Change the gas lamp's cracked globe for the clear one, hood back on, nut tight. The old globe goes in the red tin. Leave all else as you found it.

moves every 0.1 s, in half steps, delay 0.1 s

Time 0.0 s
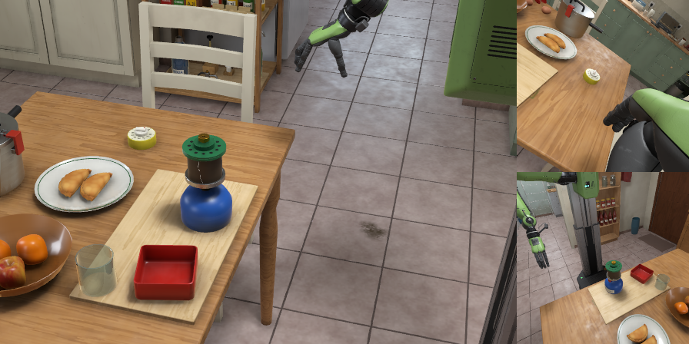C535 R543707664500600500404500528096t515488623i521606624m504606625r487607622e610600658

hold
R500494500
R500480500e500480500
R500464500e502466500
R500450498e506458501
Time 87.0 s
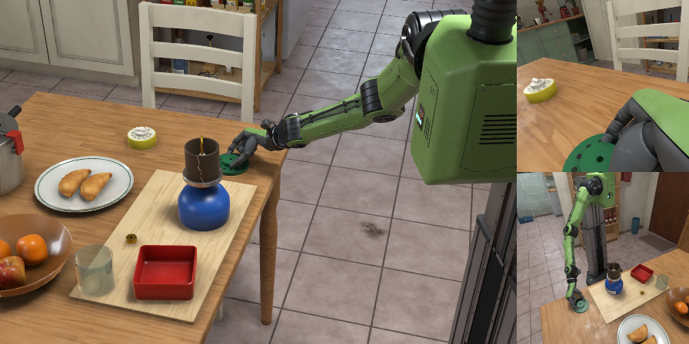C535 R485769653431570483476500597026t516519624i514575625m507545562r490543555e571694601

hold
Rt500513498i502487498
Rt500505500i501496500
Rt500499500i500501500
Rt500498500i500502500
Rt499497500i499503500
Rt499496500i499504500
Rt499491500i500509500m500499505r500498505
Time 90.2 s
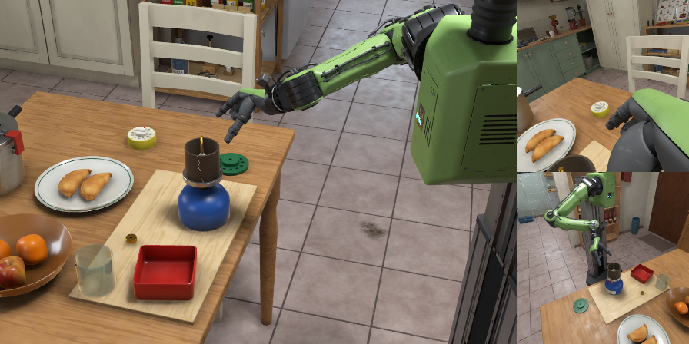C535 R483710598431571484477500597067t515491624i515603625m507543574r490541566e584668620

R498500500
hold
hold
R490510498500492500500
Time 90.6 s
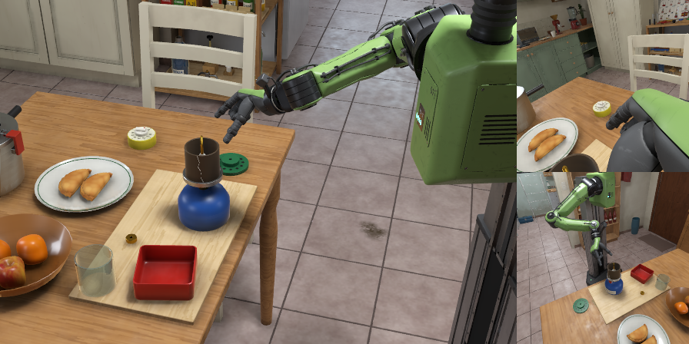C535 R483710598431571484477500597067t515491624i515603625m507543574r490541566e584669620

R481520493500486500500
R470532489500482500500
R462538487500482502500
R464538487500488502500
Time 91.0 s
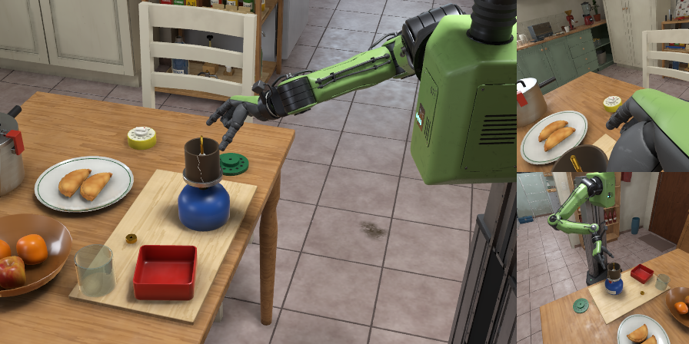C535 R477716595434571476466500594067t515491624i515603625m507543574r490541566e585678615

R470532489500492500500
R478522490
R483516494500496500500
hold
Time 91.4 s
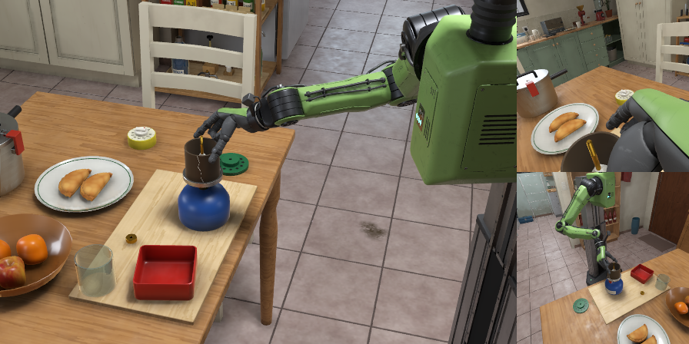C535 R472722593435571473461500592067t515491624i515603625m507543574r490541566e584688607

R498502500
hold
Rt500509501i500490501
Rt500513501i500486501
Rt500512500i500487500
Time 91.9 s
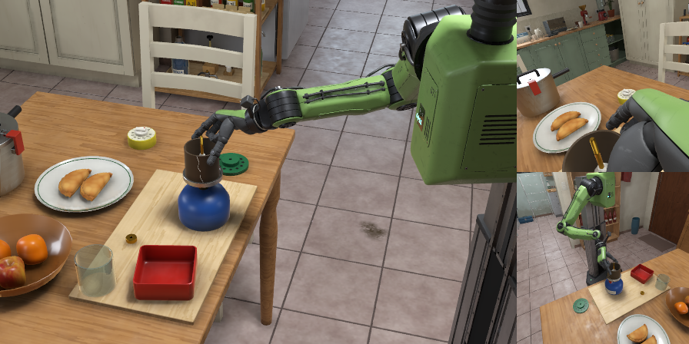C535 R472722593435571473461500592059t515496625i515597626m507543574r490541566e583689607

Rt500499500i500501500
Rt500503501i500497501m500500499r500500499
Rt501510501i501491501m500500497r500500497
Rt501516500i501485500
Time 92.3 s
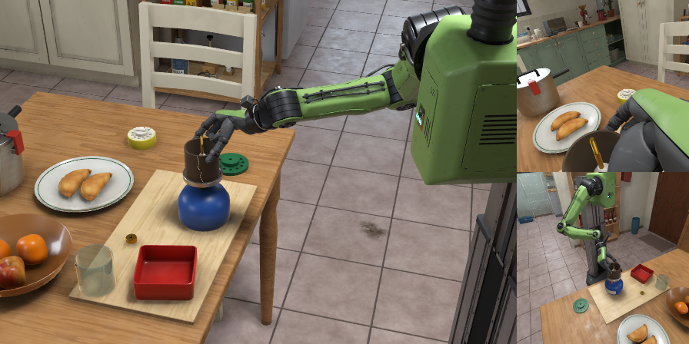C535 R472722593435571473461500592052t515500625i515592626m507543573r490541565e584689607

Rm500500497r500500497
Rt500514500m500500497r500500497
Rm500500497
Rm500500497r500500497
Rm500500497
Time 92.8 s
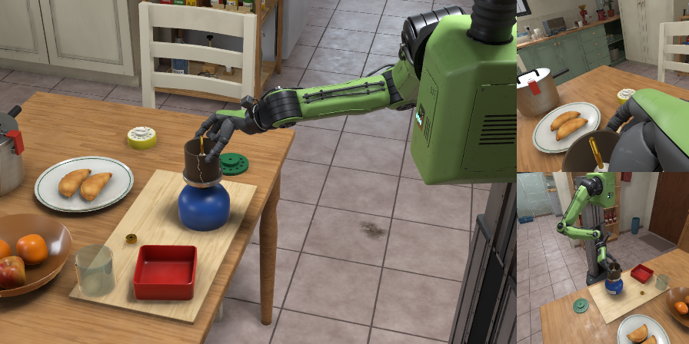C535 R472722593435571473461500592050t515501625i515590626m506544568r490541560e584689607

Rm500500497r500501497
R500492498500502500500
R500476498500506500500m500500497r500501498
R500454498500514500500
R501434496500522500500m500501498r500501498
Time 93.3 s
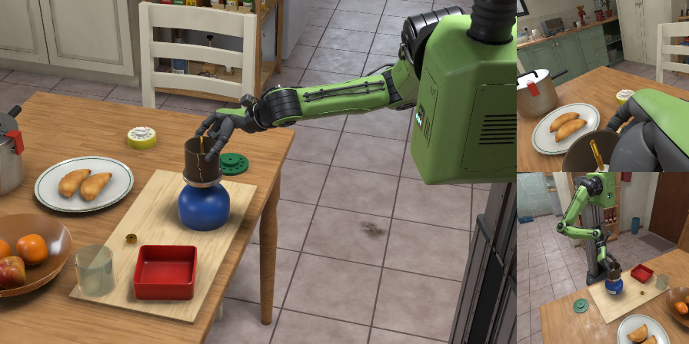C535 R472719593434571475464500593050t515502625i515590626m506544564r490542557e582688607

R501418494500526500500
R501408494500528500500
R499412494500526500500
R498424493500518500500
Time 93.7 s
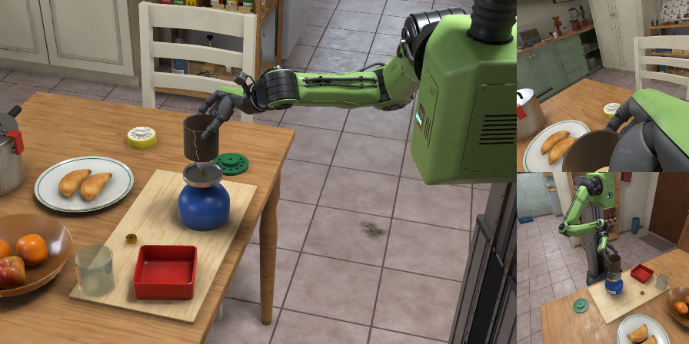C535 R472701593430571488483500599051t515502625i515590626m506545563r490543555e572690605

R492444482500504500500
R483466461500490502500
R472494438498474501500
R465524417498462500500
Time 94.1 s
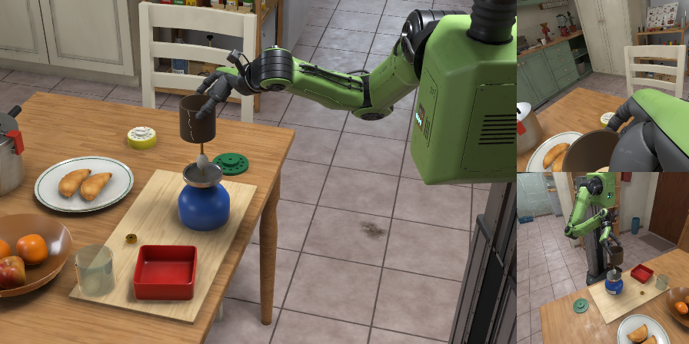C535 R469691587430570487482500598051t515502625i515590626m506545563r490543555e564695597

R463550407499458498500
R463564405499458498500
R467574406498460500500
R471582407500464500500
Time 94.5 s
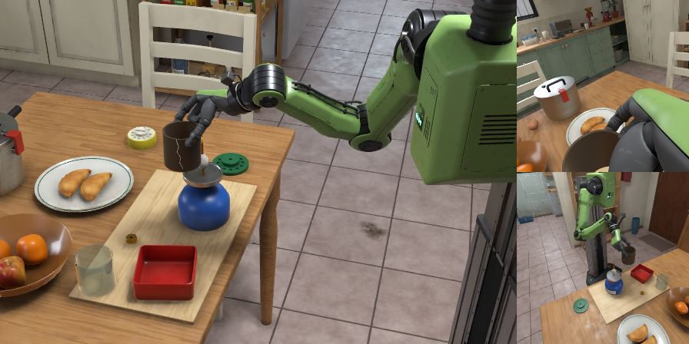C535 R462702567438571467454502589051t515502625i515590626m506545563r490543555e564707579

R476584406500466502500
R478584406500468502500
R482582413500474502500
R489576427501480502500
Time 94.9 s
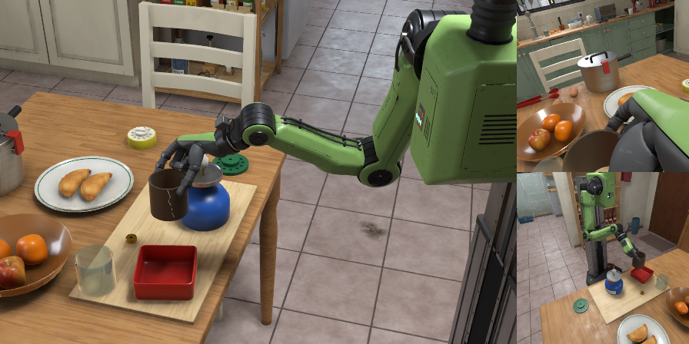C535 R456720547447571453434501575051t515502625i515590626m506545563r490543555e567714560

R494566447501484502500
R497548468
R500528484500496500500
R499512494
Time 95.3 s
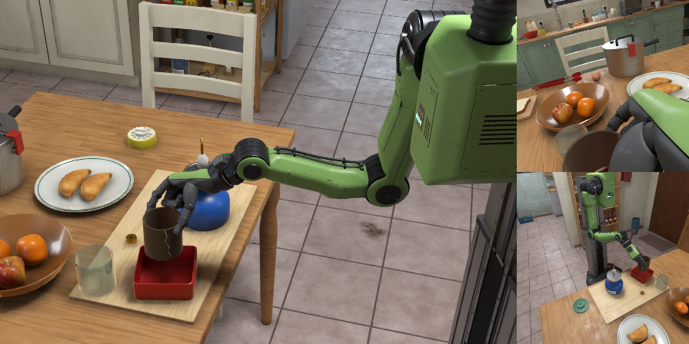C535 R455732537451571449427500569051t515502625i515590626m506545563r490543555e569715553

hold
hold
hold
R504514499
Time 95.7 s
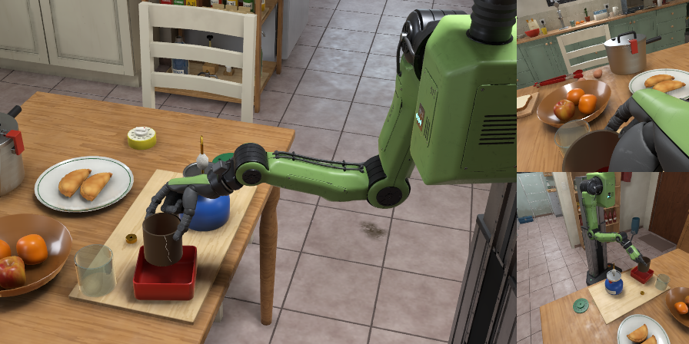C535 R455733536452571449427500568051t515502625i515590626m506545563r490543555e569715552

R506534499
R506554499500498500500t502513501
R502562500
R502558500
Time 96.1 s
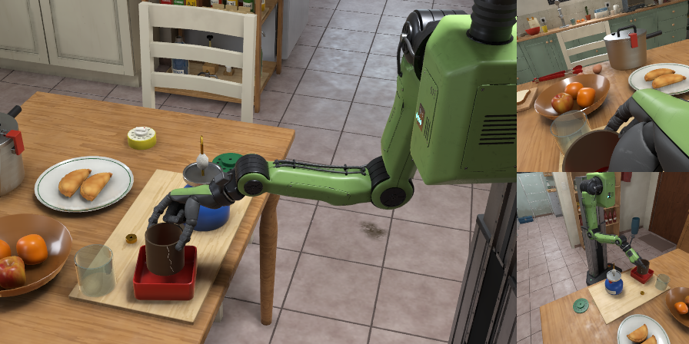C535 R456743536452571448426500568051t515502625i515590626m506545563r490543555e571716552

R500548500
R500534500
R500522500
R502510500500500500500
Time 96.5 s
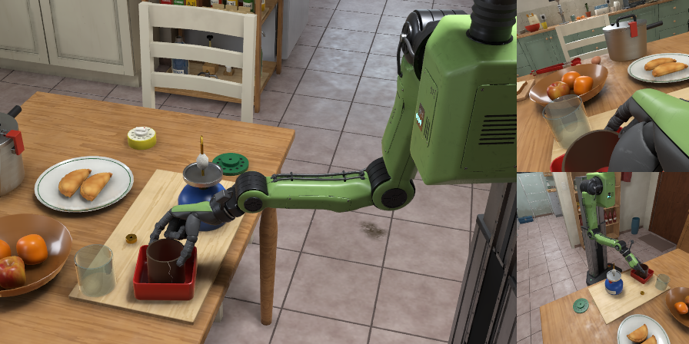C535 R456751536452571448426500567051t516502625i515590626m506545563r490543555e571716551

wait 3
Rt500510500i500490500
Rt500503500i500497500
Rt500499500i500501500
Rt500498500i500502500
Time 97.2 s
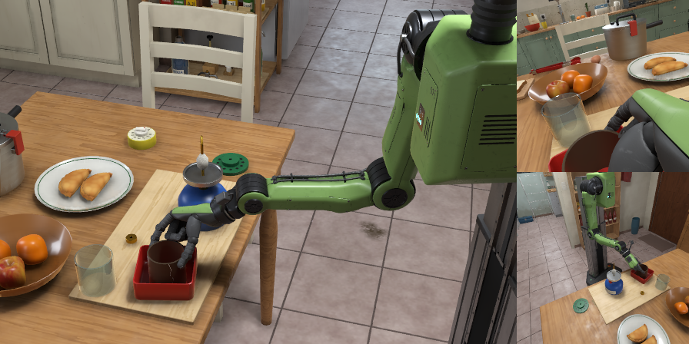C535 R456752536452571448426500567052t516500625i515591625m506545563r490543555e571716551

Rt500497500i500503500
Rt500496500i500504500
Rt500493500i500509500m500498504r500498505
Rm500499509r500497506
Ri500505499m500499508r500497507
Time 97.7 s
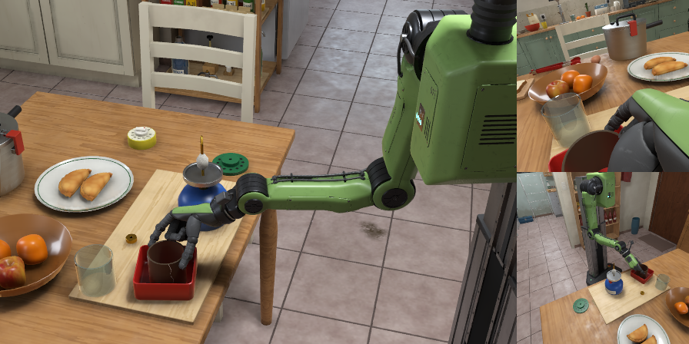C535 R456752536452571448426500567063t515493625i515599625m506544565r490541558e571716551

Rt500499500m500500506r500500506
R500498500m500500504
R505486505i500501500m500500504
R509472513500502500500r500500501
